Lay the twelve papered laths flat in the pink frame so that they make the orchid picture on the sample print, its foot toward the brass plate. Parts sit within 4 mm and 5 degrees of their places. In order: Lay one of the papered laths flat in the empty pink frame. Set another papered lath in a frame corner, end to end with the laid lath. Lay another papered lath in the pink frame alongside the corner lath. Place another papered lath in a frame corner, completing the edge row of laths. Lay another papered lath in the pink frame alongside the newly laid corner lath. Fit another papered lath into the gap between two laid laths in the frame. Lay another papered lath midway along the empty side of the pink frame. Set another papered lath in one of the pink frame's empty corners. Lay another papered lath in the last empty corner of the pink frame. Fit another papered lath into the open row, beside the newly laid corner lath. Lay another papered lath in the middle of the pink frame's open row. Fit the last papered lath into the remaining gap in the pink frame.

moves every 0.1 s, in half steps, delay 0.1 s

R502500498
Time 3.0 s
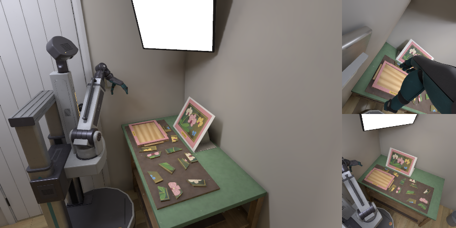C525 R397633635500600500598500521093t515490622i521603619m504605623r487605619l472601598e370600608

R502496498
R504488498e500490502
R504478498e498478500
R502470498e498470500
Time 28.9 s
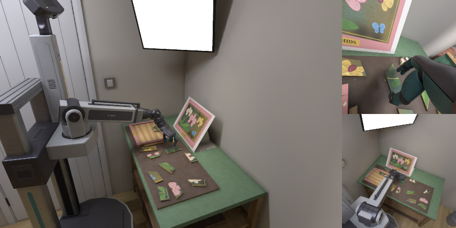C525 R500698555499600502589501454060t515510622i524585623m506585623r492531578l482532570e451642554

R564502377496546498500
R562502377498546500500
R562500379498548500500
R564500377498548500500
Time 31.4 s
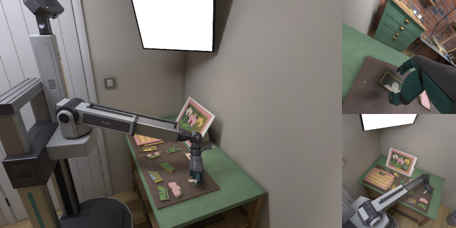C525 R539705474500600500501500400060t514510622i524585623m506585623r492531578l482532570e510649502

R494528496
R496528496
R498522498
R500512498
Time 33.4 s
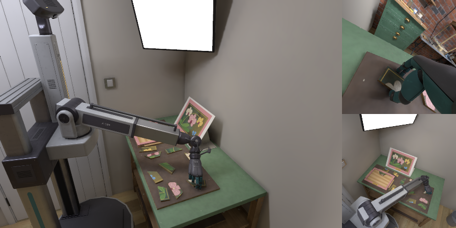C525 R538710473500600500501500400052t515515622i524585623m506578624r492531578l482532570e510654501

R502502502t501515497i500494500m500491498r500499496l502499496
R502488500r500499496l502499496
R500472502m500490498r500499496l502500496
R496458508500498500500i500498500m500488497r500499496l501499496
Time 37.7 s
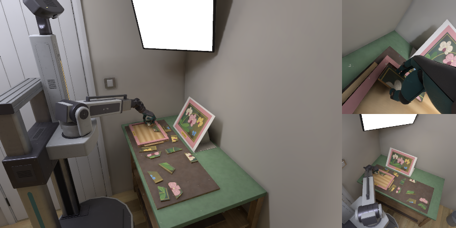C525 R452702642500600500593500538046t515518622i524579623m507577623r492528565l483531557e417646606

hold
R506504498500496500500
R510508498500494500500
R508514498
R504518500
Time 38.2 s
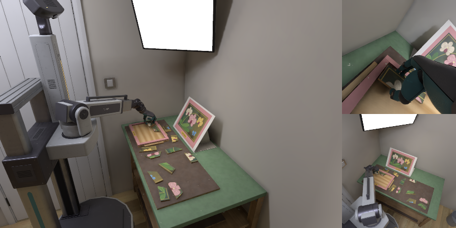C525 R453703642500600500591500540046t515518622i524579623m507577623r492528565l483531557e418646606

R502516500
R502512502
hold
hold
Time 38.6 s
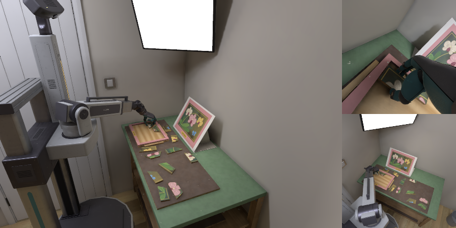C525 R453707643500600500591500540046t515518622i524579623m507577623r492528565l483531557e419649606

hold
Rt499506499i500499500m500494499
R500496498500500498500t499500500i500499500m500499500r500500501
R498492498506500488500t500499500i500501500m500501500r500500501
R498490498510500478500r500500499
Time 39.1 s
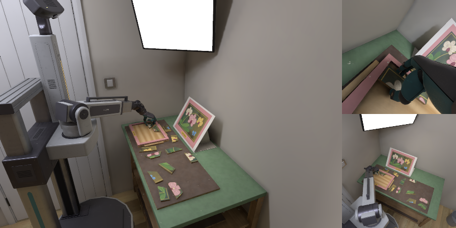C525 R453706643502600500592498540047t515517622i524579623m507578623r492528565l483531557e418649606

R508492502510500480500t501500500i500502500m500501500r500500499
R520496506506500488500t500499500i500502500m500501500
R530500509t500496500i500505500m500505500
R532500509t500496500i500503500r500500501
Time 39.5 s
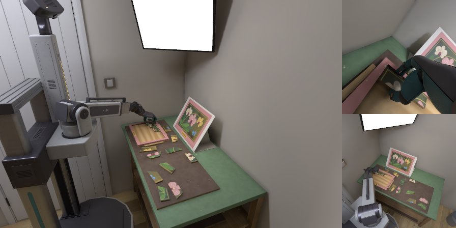C525 R456705644514599506590485540050t515516622i524581623m507580623r492528565l483531557e415652604

R526500509l500500501
R518500506i500499500
R510500502t500499500i500498500l500500501
Ri500498500
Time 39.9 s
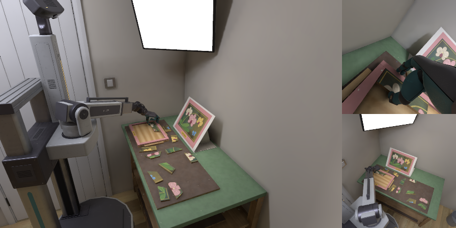C525 R460705646514599506590485540059t516510622i524583623m507584623r492528566l483531558e419652606

Rt500502499i500497500
hold
Rt500503499
R498498496i500499500
R492496494t500504500
R490486494
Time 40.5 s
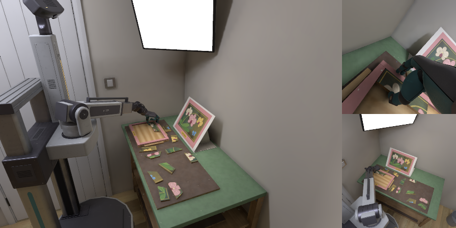C525 R460705645514599506590485540056t516511622i524580623m507584623r492528567l483531558e419652606

R494476494t499500500i500501500m500501500r500501502l500500502
R504470490500500502500t499498500i500503500r499502505l500499506
R514468482498500506500i500504499r499501506l500500505
R529480459496500510500t500498500r499500505l500501508
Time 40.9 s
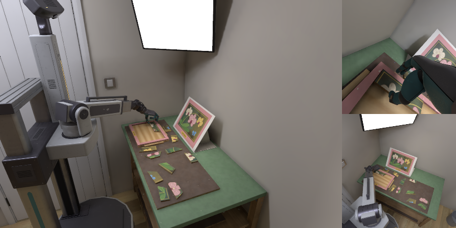C525 R459700644513599506591486540057t515512622i524582623m507585623r492529570l483531561e418648605

R547492439494500512500r500500505
R562498419494500512500i500501500r500501503l500501506
R572500401494502512500i500501500r500501502
R576500392496502510500r500501501
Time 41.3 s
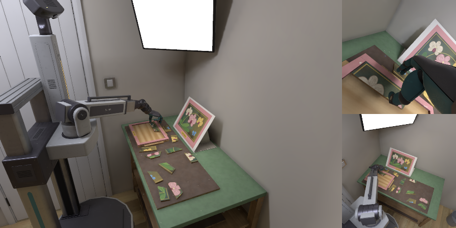C525 R469698629505600502591495540059t515510622i524584623m507585623r492530576l483532568e427643595

R578500390496502508500r500501501l500501502
R578500390
R576500390
R576500391500502500500l500500501
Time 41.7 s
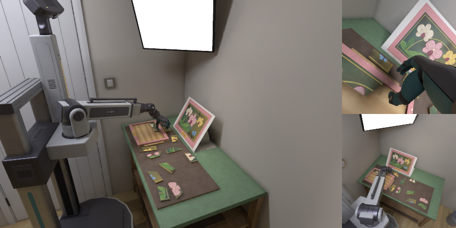C525 R485698606499600500592500540060t515510622i524585623m507585623r492531578l482532570e442642577

R576500391500504500500
R576500391
R576500390498502498500
R578500390498502498500
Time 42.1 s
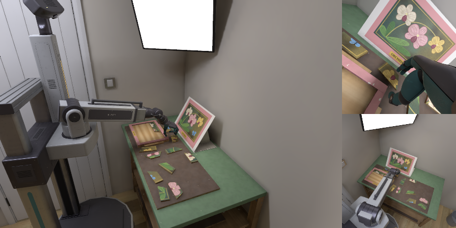C525 R501698583499600501592500538060t515510622i524585623m507585623r492531578l482532570e454642558

R576500390
R576500390
R576500390498504500500
R576500392
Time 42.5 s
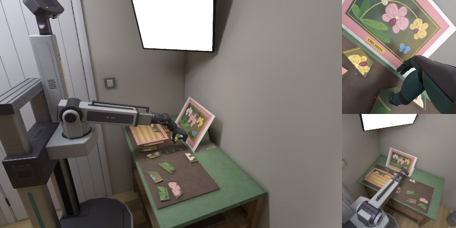C525 R517698559500600500593500538060t515510622i524585623m507585623r492531578l482532570e468642539

R572500397
R562500411500502498500
R551504427
R533514453
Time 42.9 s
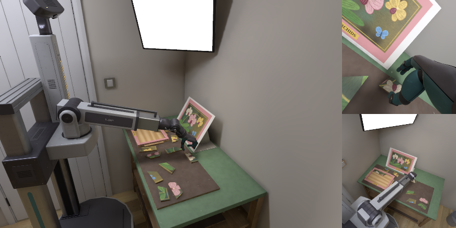C525 R531698538500600501593500536060t515510622i524585623m507585623r492531578l482532570e481642522

R519524474
R510530488
R504528496
R500518500
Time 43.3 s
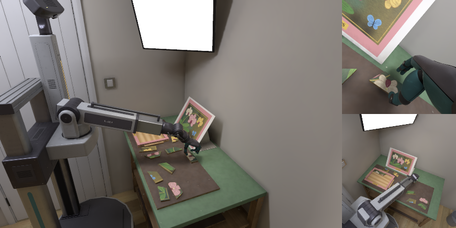C525 R535703533500600500593500536060t515510622i524585623m507585623r492531578l482532570e486646516

hold
hold
hold
hold
R502514500
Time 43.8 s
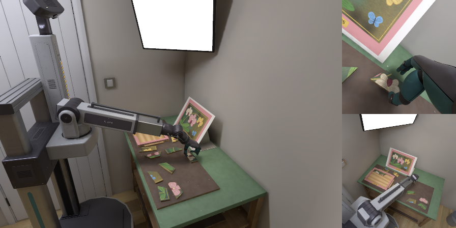C525 R534704533500600500593500536060t515510622i524585623m507585623r492531578l482532570e486648517

R502528500
R502530500
R500524500
R500514500
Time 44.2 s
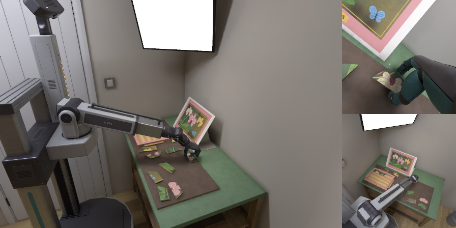C525 R535709533500600500593500536060t515510622i524585623m507585623r492531578l482532570e486652517

hold
hold
Rt500502500i500493500m499496499
Rt500503500i500492500m499494499
Rt500504500i500493500
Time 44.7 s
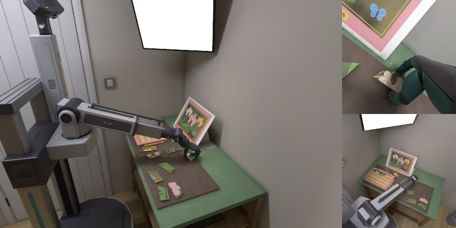C525 R534710533500600500593500536056t515511622i524581623m506583623r492531578l482532570e486653517

Ri500495500m500495500
Rt500504500i500495500m500496500
Rt500505500m500496500
Rt500501500i500501500m500496500
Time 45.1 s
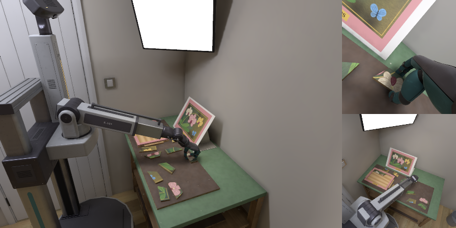C525 R534710533500600500593500536049t515512622i524575623m506577623r492531578l482532570e486653517

Ri500502500m500496500
Rt500502499i500501500m500501500
Rt500509499i500497500m500498500r500499498l500500499
Rt501515498i499493500m500495499r500499496l501499497
Rt501518497i499492499m500492498l502499496
R502494500r500499496l502499496
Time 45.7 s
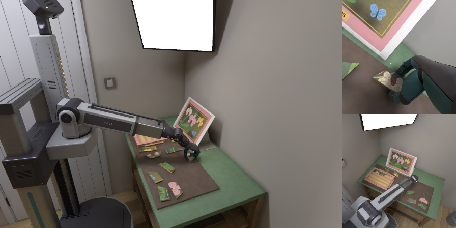C525 R534710533500600500593500536046t515514622i524575623m506575623r492531577l482532569e486653517

R502480500t501518497i499492499m500491498r500499496l502499496
R500464502500496500500t501517497i499491499r500499496l501499496
R492454508500492500500r500499496l501499496
R480454522500480500500r500499496l501500497
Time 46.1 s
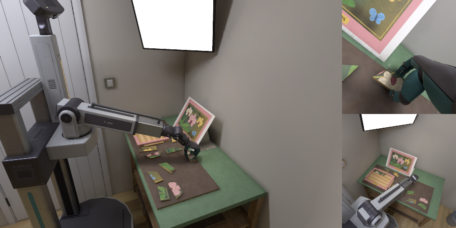C525 R534706534500600500593500537045t515515622i523574623m506574623r492530573l484530563e486650517

R465464541500464500500r500499496l500500497
R447478559500446500500r500499496
R431490575500432502500
R424498586502424502500r500500496l500501499
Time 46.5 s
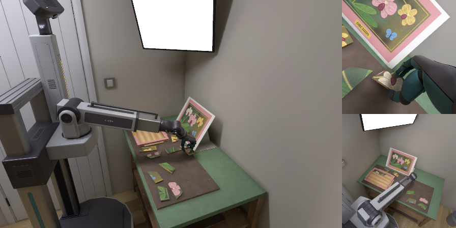C525 R527698542501600499581500559045t515515622i523574623m506574623r492528569l484530559e482643519

R420502590502420502500
R418502592502418502500
R418502592502418502500r500500497l501500499
R420500590502418502500
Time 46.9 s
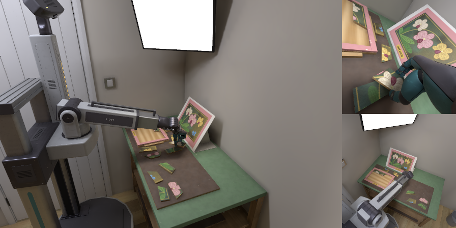C525 R510698561501600499536501593045t515515622i523574623m506574623r492528566l483531558e479642529

R420500592502418504500
R420500592500418504500
R420502592500418502500
R418502592502418502500
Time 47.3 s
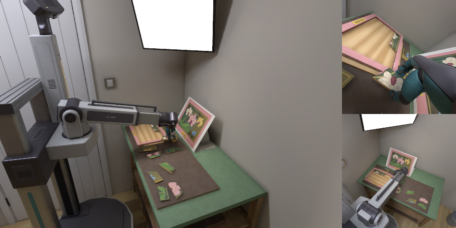C525 R493698580501600499477501597045t515515622i523574623m506574623r492528564l484531556e479642546

R418500592502418504500
R418500590500418504500
R418500592500418502500
R418500592500418502500
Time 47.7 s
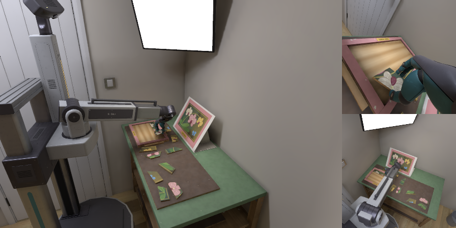C525 R475698600501600500426501567045t515515622i523574623m506574623r492528564l484531556e477643571

R420500590500418502500
R420500592500418502500
R420500590500420502500
R428504581500428502500
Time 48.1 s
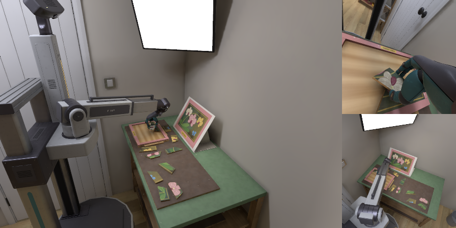C525 R457698620501600500401501513045t515515622i523574623m506574623r492528564l484531556e468643602

R439512567500440502500
R457516549500456502500
R475518529500474502500
R488514514500488502500
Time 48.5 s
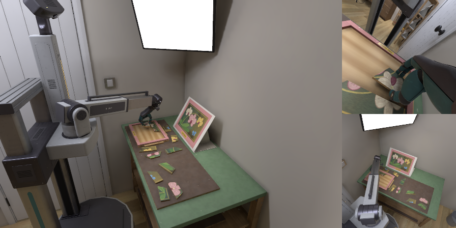C525 R444700635500600500405500468045t515515622i523574623m506574623r492528564l484531556e455645626

R496506504
hold
hold
hold
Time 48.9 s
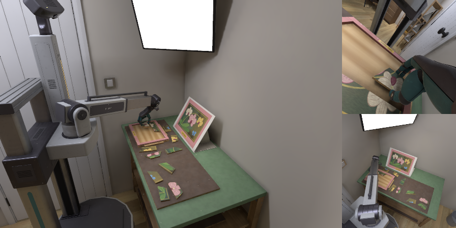C525 R442702637500600500407500462045t515515622i523574623m506574623r492528564l484531556e453647630

R504502498
R504506498500498500500
R504514498
R502518500
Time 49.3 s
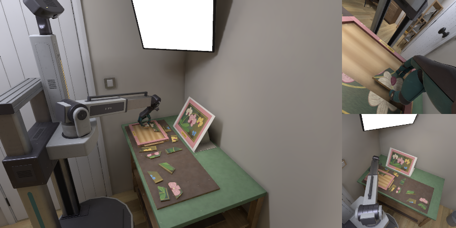C525 R442703637500600500408500462045t515515622i523574623m506574623r492528564l484531556e453648630

R500516500
R500512502
hold
hold
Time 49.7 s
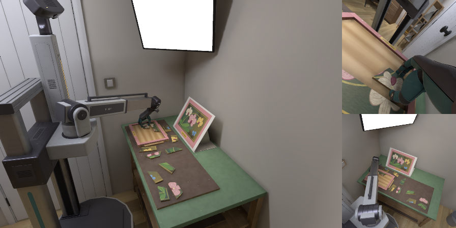C525 R442707637500600500408500462045t515515622i523574623m506574623r492528564l484531556e453651630

hold
R500498498t500509499i500496500m500495499
R500496498502500498500t499500500i499500500m500501500r500500499
R500490498506500488500t500499500i500501500r500500499
R500488498510500478500r499500500
R506490500510500478500t500499500i500501500m500501500r499500500
